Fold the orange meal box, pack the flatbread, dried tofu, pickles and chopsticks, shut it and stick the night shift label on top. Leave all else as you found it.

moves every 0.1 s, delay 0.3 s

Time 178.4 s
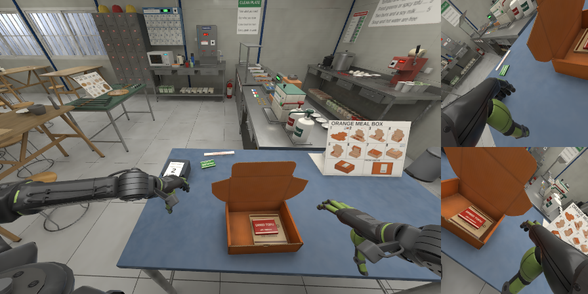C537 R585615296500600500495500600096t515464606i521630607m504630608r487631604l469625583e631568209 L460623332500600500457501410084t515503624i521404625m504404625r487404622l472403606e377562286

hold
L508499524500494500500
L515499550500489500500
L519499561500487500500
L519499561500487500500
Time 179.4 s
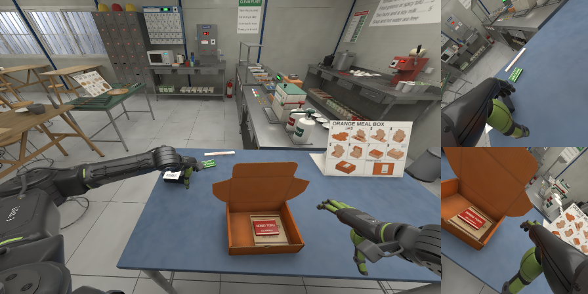C537 R585615296500600500495500600096t515464606i521630607m504630608r487631604l469625583e631568208 L469624362501600499478499402084t515503624i521404625m504404625r487404622l472403606e395572305

L518498559501486500500
L516498553501487500500e554495522
L514498548502489500500e554491518
L510498536502492501500
L505498517
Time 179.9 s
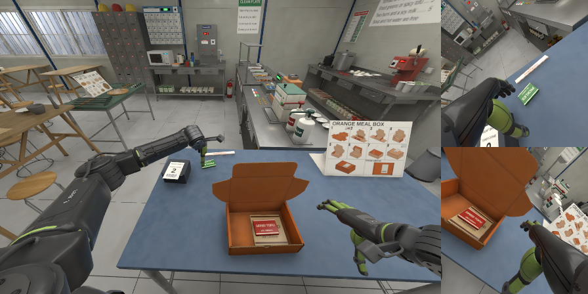C537 R585615295500600500495500600096t515464606i521630607m504630608r487631604l469625583e631568208 L479624395500600499504499400084t515503624i521404625m504404625r487404622l472403606e421576321

hold
hold
hold
hold
L494524503500492500500
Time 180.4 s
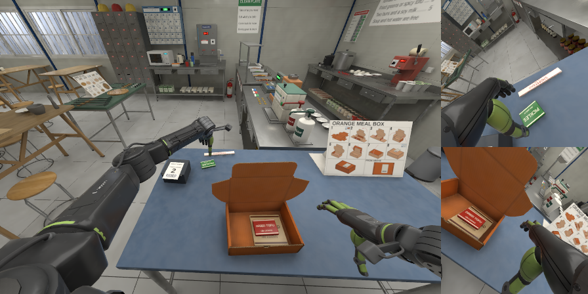C537 R585616295500600500495500600096t515464606i521630607m504630608r487631604l469625583e630567208 L484623410500600499515499401084t515503624i521404625m504404625r487404622l472403606e439573326

L489547505500485499500
L492557503500489500500
L497553501
L499539499
L498523498t500495500i500505500m500505500r500505500l500504502
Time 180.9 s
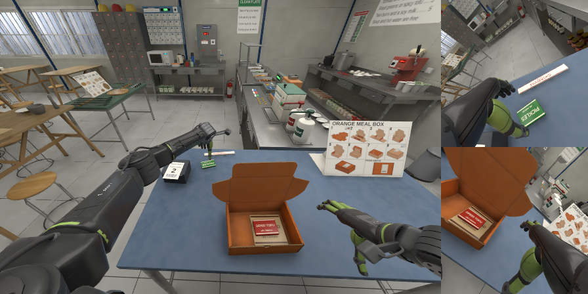C537 R585616295500600500495500600096t515464606i521630607m504630608r487631604l469625583e631567208 L482634412500600500526500403084t515503624i521404625m504404625r487404622l472403606e443577325

L499512498
L499507499t500490500i500510500m500510500r500510500l500508503
L499503499t500488500i500512500m501512500r500512500l500511502
Lt500489500i500512500m501512500r500512500l500511501
Lt500489500i500512500m500512500r500512500l500511500
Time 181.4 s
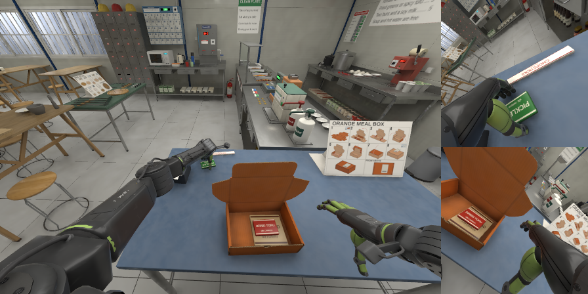C537 R585615295500600500495500600096t515464606i521630607m504630608r487631604l469625583e631567208 L481652412499600500529500404076t515499624i521408625m503408625r487407622l472406607e452584323

Lt500489500i500512500m500512500r500512500l500510500
Lt500501500i500501500m500512500r500510500l500511500
Lt500496499i500502499m500498500r500501500l500503500
Lt500485499i500506499m500498500r501502499
Lt500474497i500509499m500499500
